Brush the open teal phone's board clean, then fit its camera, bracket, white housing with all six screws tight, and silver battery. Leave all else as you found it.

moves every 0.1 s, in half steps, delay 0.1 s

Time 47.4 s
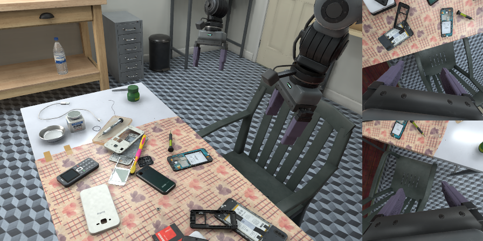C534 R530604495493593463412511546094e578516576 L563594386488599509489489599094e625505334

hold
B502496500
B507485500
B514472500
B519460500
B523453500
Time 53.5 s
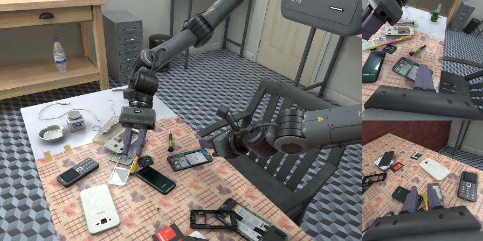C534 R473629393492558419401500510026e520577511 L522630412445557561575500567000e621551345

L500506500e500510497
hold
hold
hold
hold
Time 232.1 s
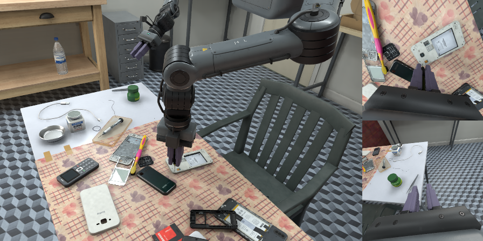C534 R454616544442558443430500571022e500535649 L502635396500600500596500473010e571541396

hold
hold
hold
L500500497
hold
hold
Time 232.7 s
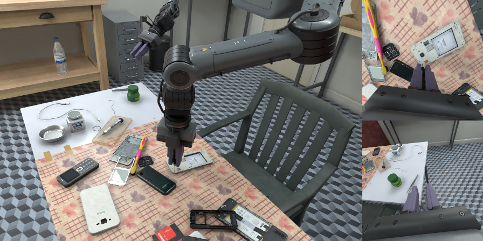C534 R454616544442558443430500571022e500535649 L502635396500600500596500473010e571541396

L499500499
hold
hold
L500500500
hold
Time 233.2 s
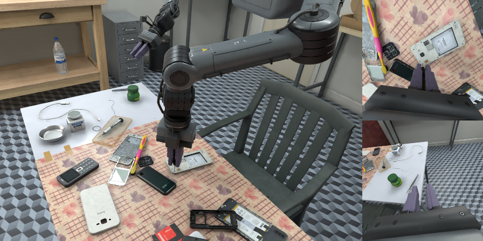C534 R454616544442558443430500571022e500535649 L502635396500600500596500473010e570541396

hold
hold
hold
hold
L500500497
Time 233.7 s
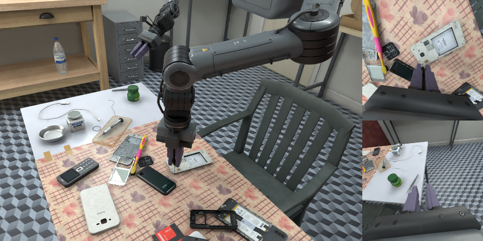C534 R454616544442558443430500571022e500535649 L502635396500600500596500473010e570541396

hold
hold
hold
hold
hold
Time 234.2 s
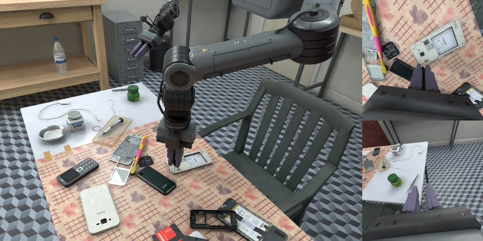C534 R454616544442558443430500571022e500535649 L502635395500600500596500473010e570541396

hold
L500498500
L499494501
L497496506
L497498508
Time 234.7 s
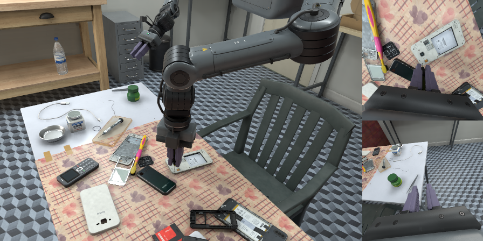C534 R454616544442558443430500571022e500535649 L502634396500600500596500473010e570541396

L498500507
hold
hold
hold
hold
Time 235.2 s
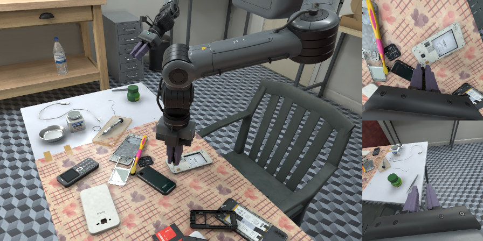C534 R454616544442558443430500571022e500535649 L502634397500600500596500473010e570541396

hold
hold
hold
hold
hold
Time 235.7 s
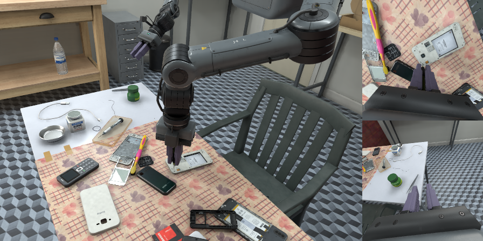C534 R454616544442558443430500571022e500535649 L502634397500600500596500473010e570541396

hold
hold
hold
L500500497504500502500
L502500493511500503500
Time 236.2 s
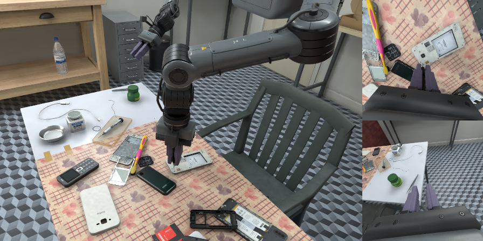C534 R454616544442558443430500571022e500535649 L502634397500600501596500473010e570541396

L505500487520500506500
L505500485524500508500
L505500485525500507500
L503500486524500508500
L503502489520500506500
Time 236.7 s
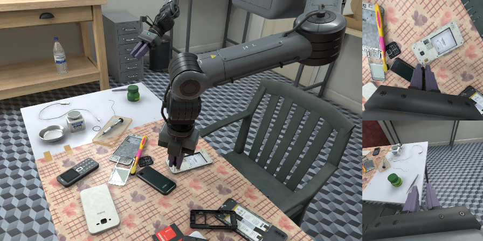C534 R454616544442558443430500571022e500535649 L503634393494598520596511474010e573542395

L505502490515500505500
L502502493510500502500
L500502497503500500500
hold
hold
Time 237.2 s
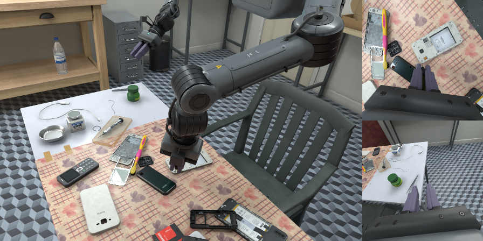C534 R454616544442558443430500571022e500535649 L503635391492595530596516475010e573543396

hold
hold
hold
hold
hold
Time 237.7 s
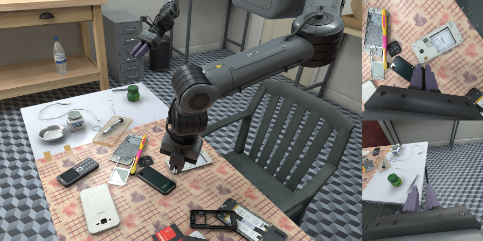C534 R454616544442558443430500571022e500535649 L503635391492595530596516475010e573543396

hold
hold
hold
hold
hold
